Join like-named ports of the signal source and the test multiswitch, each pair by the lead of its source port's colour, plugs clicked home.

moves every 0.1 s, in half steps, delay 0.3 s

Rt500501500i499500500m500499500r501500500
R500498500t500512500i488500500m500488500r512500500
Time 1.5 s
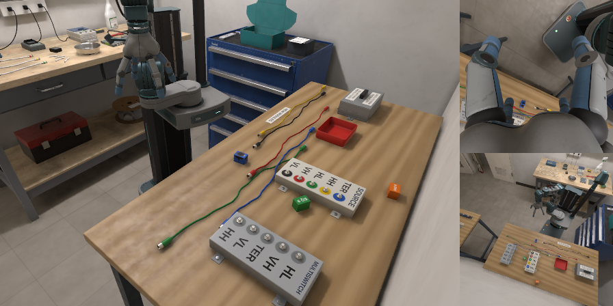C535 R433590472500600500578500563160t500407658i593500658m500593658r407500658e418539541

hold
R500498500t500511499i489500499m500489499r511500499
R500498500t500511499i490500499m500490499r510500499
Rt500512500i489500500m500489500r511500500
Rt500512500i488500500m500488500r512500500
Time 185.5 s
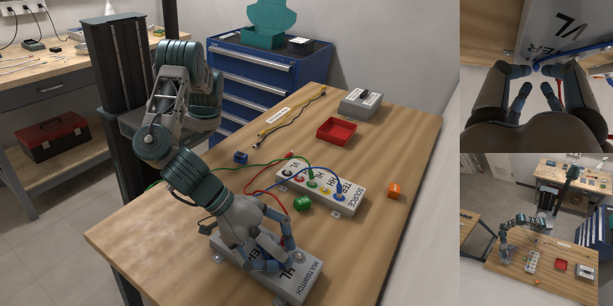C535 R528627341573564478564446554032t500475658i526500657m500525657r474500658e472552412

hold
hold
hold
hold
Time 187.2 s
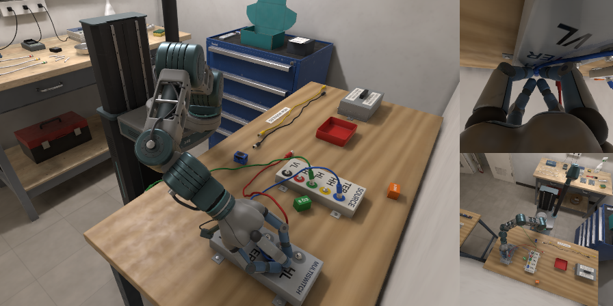C535 R528629341574564478564446555013t500480657i520500657m500513658r488500658e472553412

Rt500514493i480500490m500475484r525500484
Rt500527483i461500472m500457463r543500462
Rt500536472i451500454m500448442r552500441
Rt500534474r550500443
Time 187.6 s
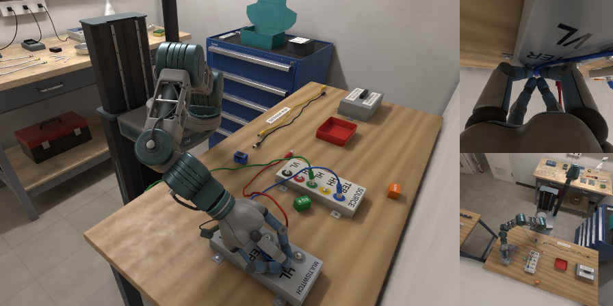C535 R528629341573564478564446555010t500481657i519500656m500510659r491500659e472553412

R500494500502502501500i453500456m500450444
R498476499506506501500r549500444
R494446494515522506500t500531477i455500459m500452448r548500448
R486418488529546514500t500527482i460500468m500456458r543500458
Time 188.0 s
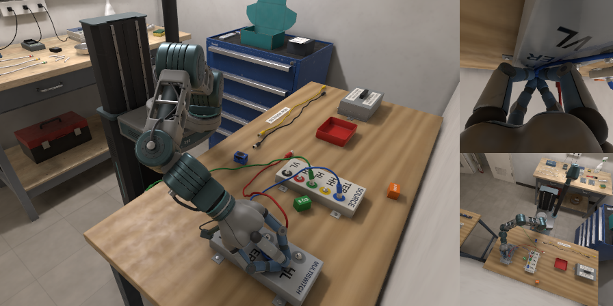C535 R528629341573565478564446554005t500484655i517500655m500508658r493500658e472553412

R481416485542564515500t500525484i462500471m500458461r541500461
R475440483550572505500t500528481i458500465m500454455r545500455
R468470479553570496500t500532477i454500459m500451448r548500448
R466488483552560486500t500533475i453500456m500450444r549500444
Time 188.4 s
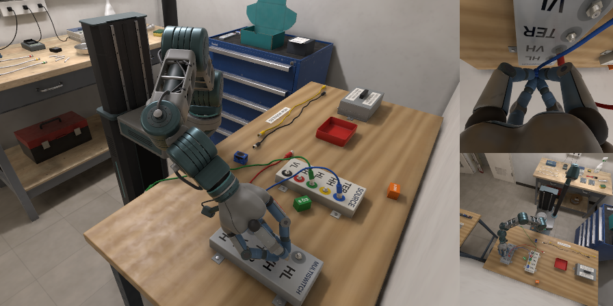C535 R525616339561574472579444522006t500484655i518500655m500509658r493500658e476543420

R471498490552554481500
R475502500551552479500
R479500509552552481500
R480500514552552481500
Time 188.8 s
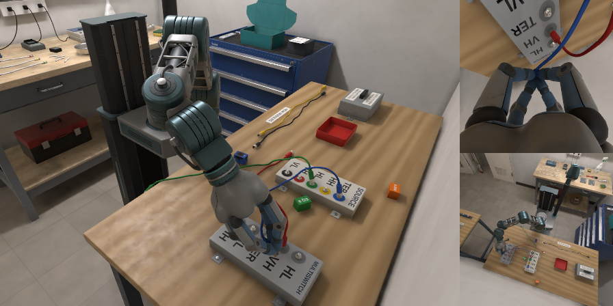C535 R518612336554580476572441464005t500484655i517500655m500509658r493500658e474541417

R484500516552552486500
R487500518553554488500
R493500521553554491500
R494500522553554491500
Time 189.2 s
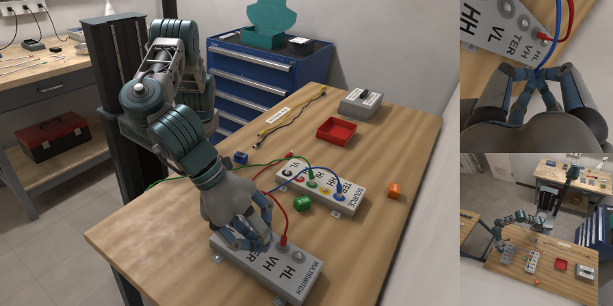C535 R514612339557581485543455422005t500484655i517500655m500509658r493500657e468541412

R493500521554554494500
R494500522553554496500
R497506521553552500500
R499514522553548500500
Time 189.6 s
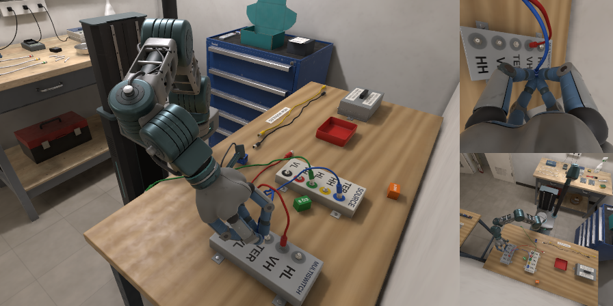C535 R513612344557582494506489401005t500484655i517500655m500509658r493500657e465541410

R500528521550536496500
R502542522548520493500
R508548523540504490500
R518544524528492491500
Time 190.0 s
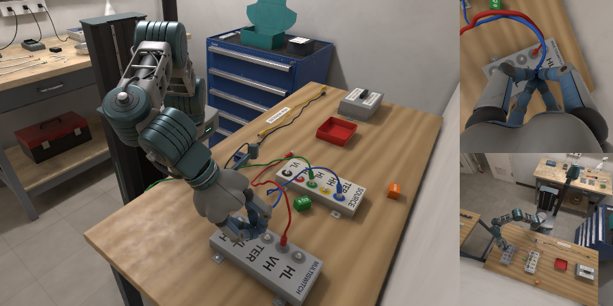C535 R512615349557582506473525407005t500484655i517500655m500509658r493500657e462543405

R526532526517490491500t500531477i455500459m500451448r547500448e491534463
R527516525t500527482i460500467m500456457r543500458e501502489
R521504519503498499500t500523485i464500473m500460464r539500464e506486506
R514500512t500527482i460500468m500456458r543500458
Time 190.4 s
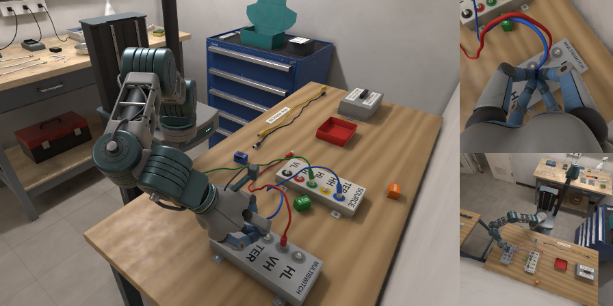C535 R516623354561575524476546415005t500484655i517500655m500509658r493500657e459553393

R507500504500500500500t500523486i465500475m500460466r538500466
Rt500518490i472500482m500467474r532500475
Rt500515493i476500486m500471479r528500480
Rt500515492r528500479
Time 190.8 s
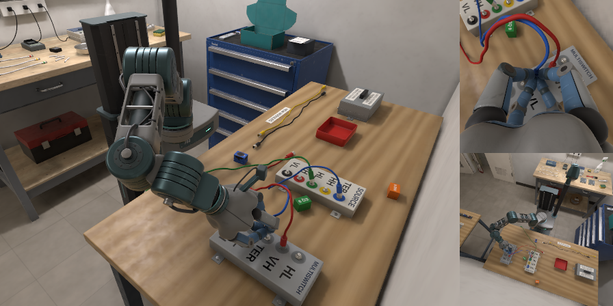C535 R519624357561575526477548415006t500484655i518500655m500509658r493500658e460551394

R502500501
hold
hold
hold
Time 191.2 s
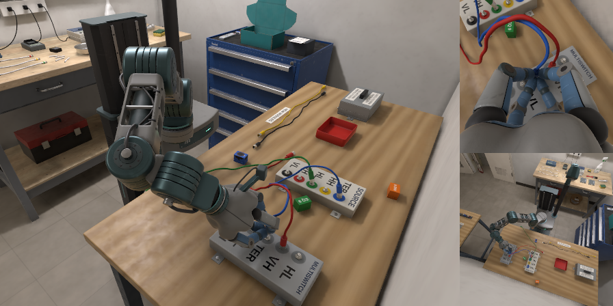C535 R519624357561575525477548415007t500483656i518500656m500509658r493500658e460551394

R500508500501502503500
R500518500499504506500
R500522500
R500522500t500517490i473500482m500468476r531500476
R498520499t500515492i475500485m500471479r528500479
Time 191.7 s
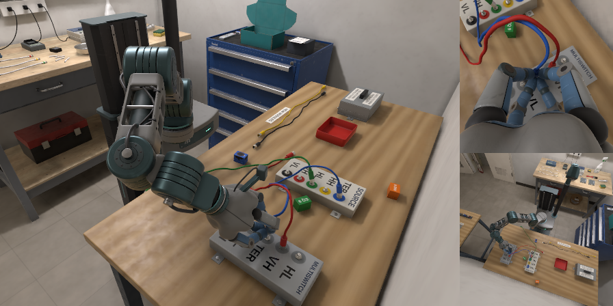C535 R519625357561576525476547415007t500483656i518500656m500509658r493500658e461550395

R500518500t500517490i473500482m500468476r531500476
R502518501t500521488i467500478m500463471r536500471
R502516501t500524484i463500472m500459464r540500464
R498516499t500527481i459500467m500455457r544500458
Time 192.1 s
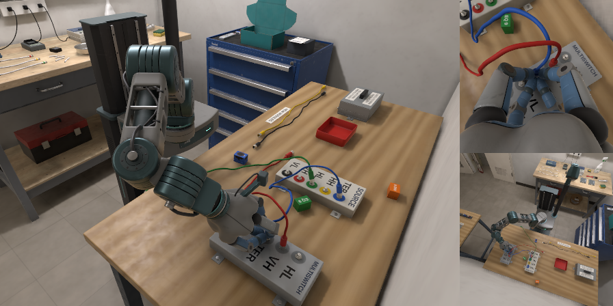C535 R519628357560576524475546415007t500483655i518500656m500509658r493500658e461550395

R498520499t500530478i455500461m500452451r547500451
R498520499t500532476i453500456m500450445r549500445
R502518501
hold
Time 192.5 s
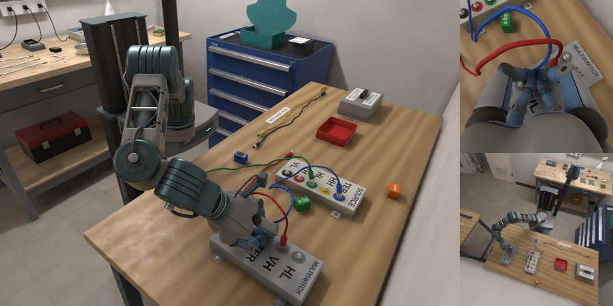C535 R519629357560576524475546415005t500485654i516500655m500509658r493500657e461551394

hold
R499510502t500528480i458500463m500453452r545500453
R495502502t500515491i475500483m500474477r524500478
R480494495t500497501i500500499m500504495r493500496
R463486488t500490504i510500503m500516500r481500501
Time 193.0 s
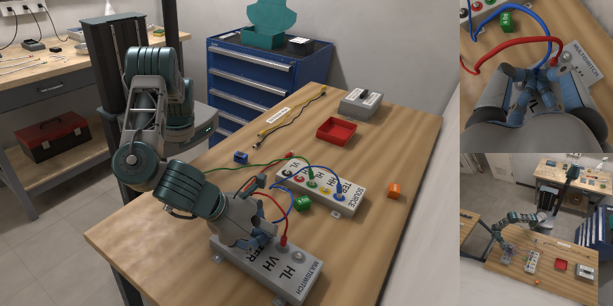C535 R519629357561575524475547415005t500485654i516500654m500509658r494500657e461551394

R448474482t500488504i511500503
R449468480t500492503i510500504
R463472484i504500501m500505501
R475478488
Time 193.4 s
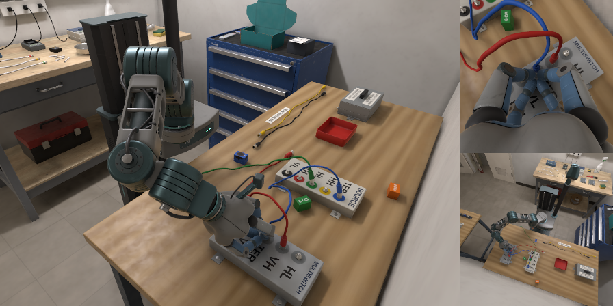C535 R514628355560576524474546415019t500479656i519500655m500518656r483500656e457551394

R487488495
hold
hold
hold
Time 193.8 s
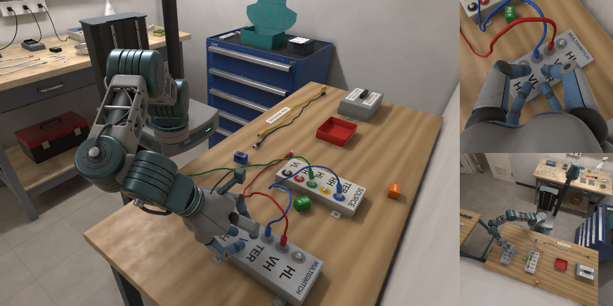C535 R506622352560577524474546415032t500474658i526500657m500525658r475500658e452552392

R498500499
hold
hold
R500492500
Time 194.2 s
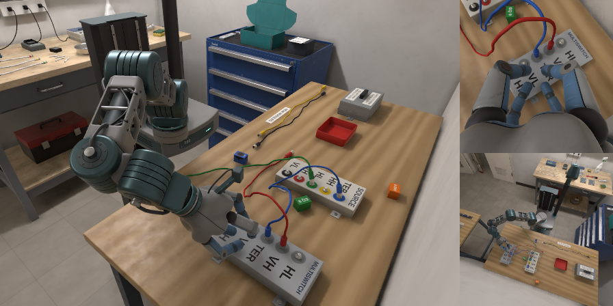C535 R506622352560577524474546415032t500474658i526500657m500525658r475500658e452552392

R502478501501502503500e491490504
R502450501501512507500e492468518
R502424504500522512500
R512404511496528519500
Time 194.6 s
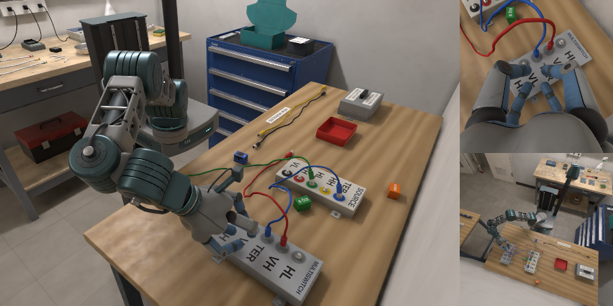C535 R507620352559577524474546415032t500474658i526500657m500525658r475500658e451552392

R528400520495528525500
R553406537489520531500
R575422554484506532500
R597452571479486529500
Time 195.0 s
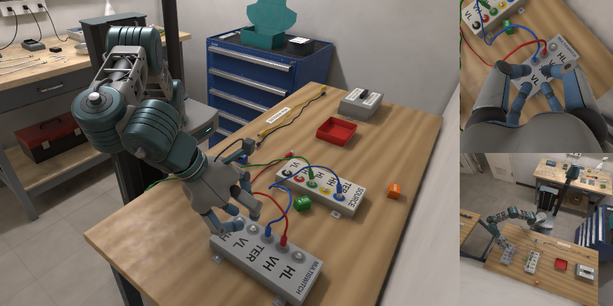C535 R509602354552584512453540421032t500474658i526500657m500525658r475500658e454539403

R606478576475470523500
R607494579476460518500
R606500581475456516500
R608504582473452515500
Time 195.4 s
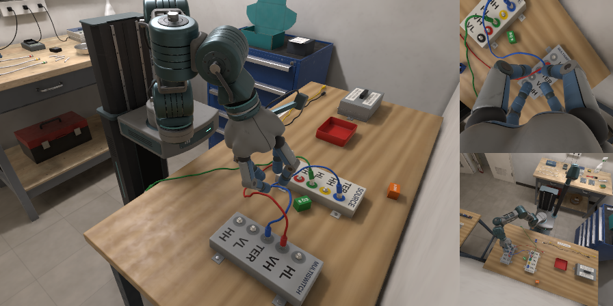C535 R527591366534594502453519414032t500474658i526500657m500525658r475500658e470530421

R608512582472452512500
R606534581472452509500
R601556578473454508500
R588570568473464508500
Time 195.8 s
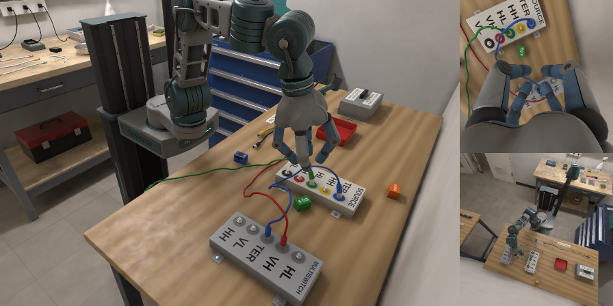C535 R548592383525597494482499402032t500474658i526500657m500525658r475500658e483527438

R572572555475476507500
R546558536482488504500
R524536518490496501500
R506518506
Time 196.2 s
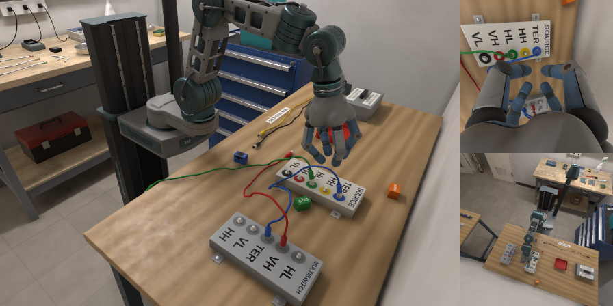C535 R567605397523596483508481402032t500474658i526500657m500525658r475500658e494527449

hold
hold
hold
hold
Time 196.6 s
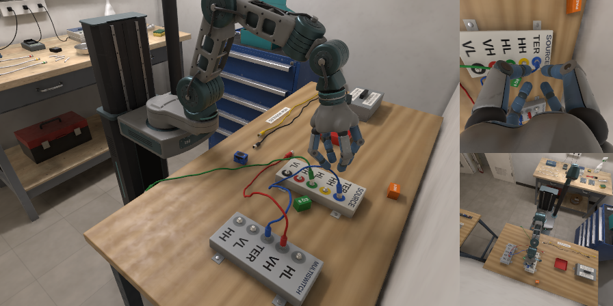C535 R570610400523595480510477403032t500474658i526500657m500525658r475500658e496528451

R505510496496500502500
R508524493494500503500
R515542490
R514552487
R512554484
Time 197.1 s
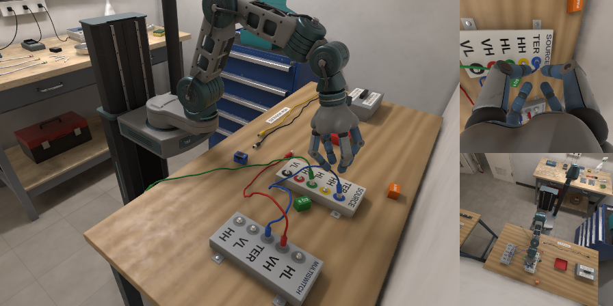C535 R570612399522595478510475404032t500474658i526500657m500525658r475500658e498528451

R510548487
R507534492
R503520495
R501510498
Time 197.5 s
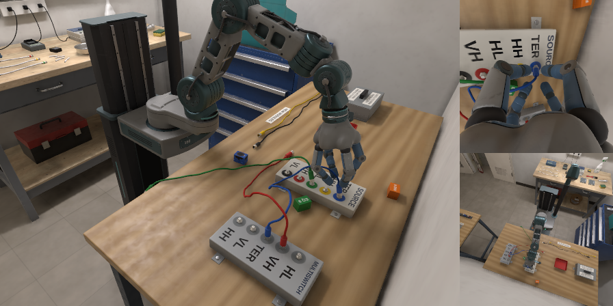C535 R573623396522595477510474404032t500474658i526500657m500525658r475500658e504531447

hold
hold
hold
hold
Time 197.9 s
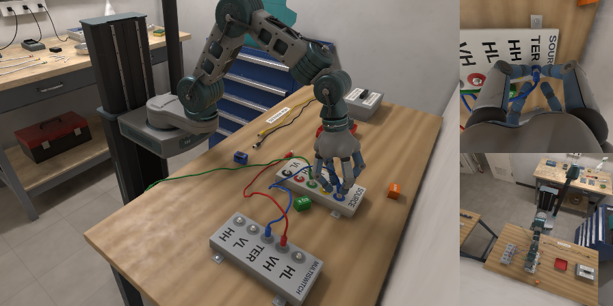C535 R574625396522595477510474404032t500474658i526500657m500525658r475500658e505532446

Rt500506500i496500501m500495500r506500500
hold
Rt500506500i495500500m500495500r506500500
Rt500506500i494500500m500495500r506500500
Rt500506500i494500500m500495500r506500500
Rt500506500i494500500m500495500r506500500
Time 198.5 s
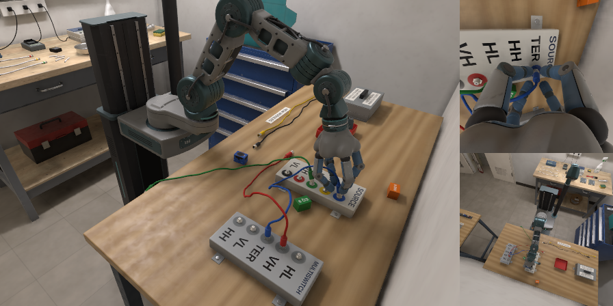C535 R574625396522595477510474404022t500480658i522500658m500521658r480500658e505532446

Rt500506500i494500500m500495500r506500500
Rt500501499i494500499m500494500r501500499
R501500498t500509495i489500494m500489494r512500493
Rt500524484i468500477m500468477r534500476
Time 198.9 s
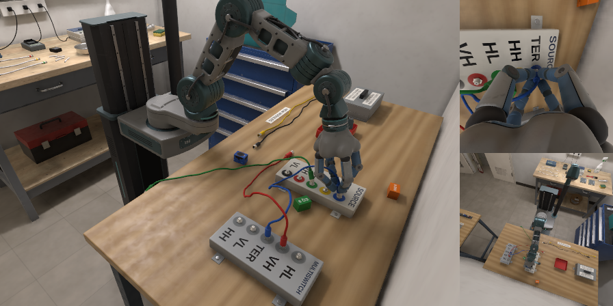C535 R574625396522595477510474404011t500486659i516500658m500516658r485500659e505532446

Rt500531479i460500467m500459466r543500466
Rt500529480m500460468r541500467
Rm500461468
hold
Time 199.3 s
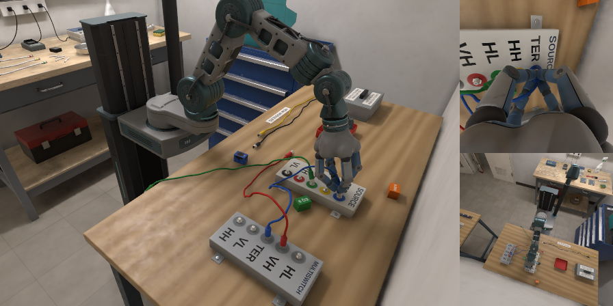C535 R574626395522595477510474404007t500487657i513500657m500514657r487500657e505532446

Rt500530479i459500466m500459465r542500464
Rt500528481i462500469m500461468r540500468
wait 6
R501500498501500503500
R501500498502500504500
R502496497509498508500
R504494493515492513500
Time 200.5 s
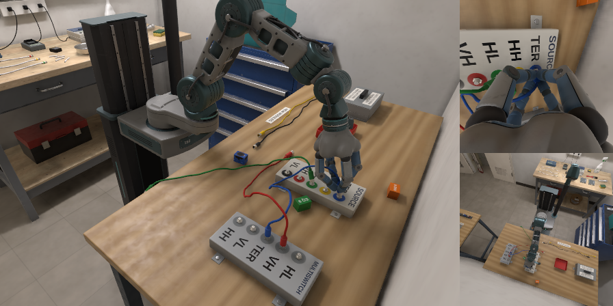C535 R574625396522595477510474404007t500488657i513500657m500514657r487500657e505532446

R508496491520478518500
R509496489522462522500
R507496488519444523500t500530479i459500465m499459464r542500464
R505498491513430521500t500533475i456500459m499455458r546500458
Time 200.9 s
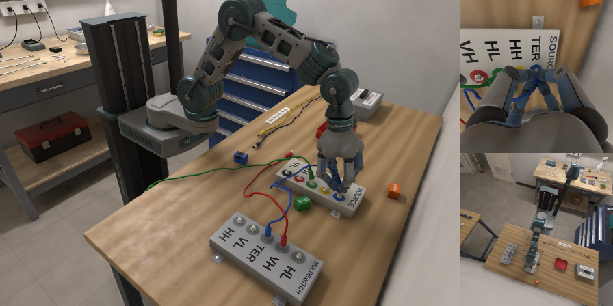C535 R574624395515598485516483403007t500488657i513500657m500514657r487500657e509536441

R505500496508424514500t500536472i453500453m499452452r549500452
R503500499505422507500t500537470i451500450m499451449r550500448
R501500498501422503500
R501500498499424502500
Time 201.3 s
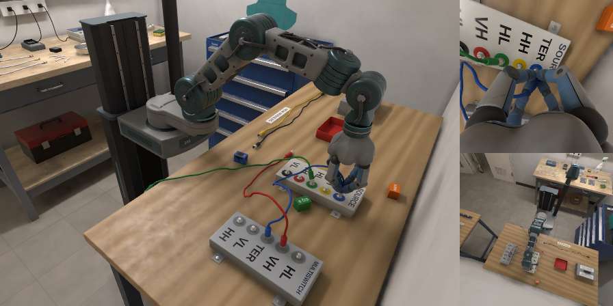C535 R575624393502600500556499417007t500488657i513500657m500513657r487500657e516545432

R502500501500436500500
R500500500500452500500
R498500499500470500500
R500500500500484500500
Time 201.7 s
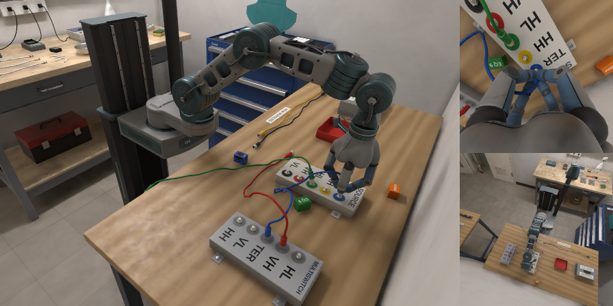C535 R576624393499600502591502459006t500488657i513500657m500513657r487500657e516547430

Rt500533476i455500459m499454457r547500457
Rt500528481i460499467m499459465r541499466
Rt500527482i462499469m499461467r540499468
Ri462499469m499461467
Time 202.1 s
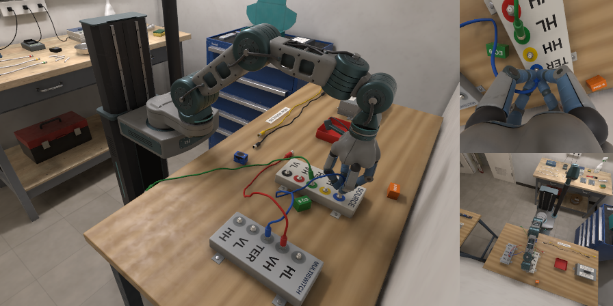C535 R576624393499600502598501478006t500488657i513500657m500513657r487500657e516548430

hold
R500502500t500528480i461500468m500461468r540500467
R499506502
R499512502
R499514502
R500518500t500532477i457500462m500457462r544500461
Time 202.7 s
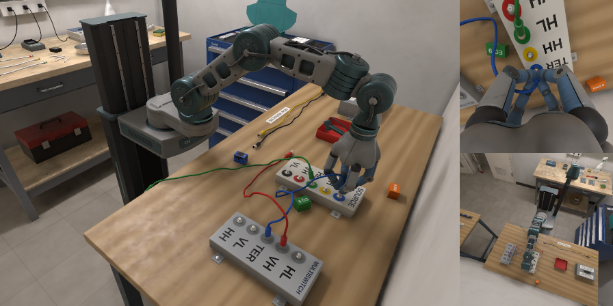C535 R576625393499600502597502478007t500488657i513500657m500514657r487500657e516548430

R500520500t500535474i454500456m500454456r548500455
R500524500t500537469i451500449m500451449r550500448
R502524501
R502526501t500537470i451500450
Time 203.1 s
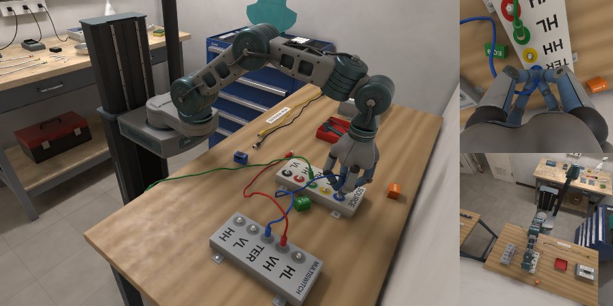C535 R576626393499600501597501478006t500488657i513500657m500514657r487500657e516547430

R500526500
R500522500
hold
hold
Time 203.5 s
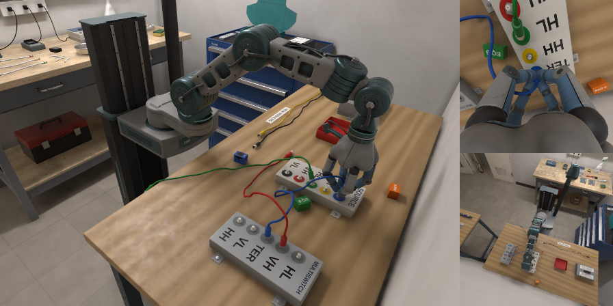C535 R575626393500600501597501478006t500488656i513500657m500513657r487500657e516548430

R500516500t500521487i470500479m500470479r531500479
R499510502t500501500i499500500m500501500r499500500
Rt500498500i502500500m500502500r498500500
R499508502t500496500i504500500m500504500r496500500
R500506500500502500500t500489499i510500499m500509499r490500499
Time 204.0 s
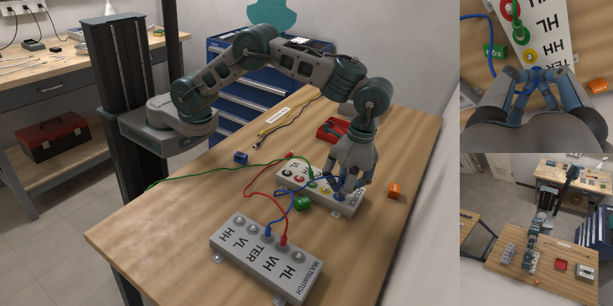C535 R575626393499600501597501478008t500487657i514500657m500514657r486500657e516547430

R500500500500508500500t500487500i512500500m500511500r488500500
R500496500500520500500t500492500i508500500m500507500r492500500
R500492500500530500500t500497501
R500480500500538500500
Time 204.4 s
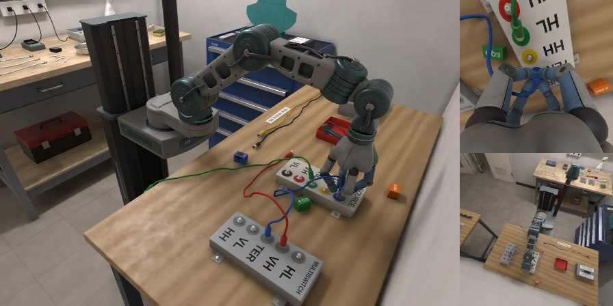C535 R575627393499600502597501475027t500477657i522500657m500523657r477500657e516547430

R500464500500542500500
R500438504498540499500
R496418511498536496500
R482424531492546486500
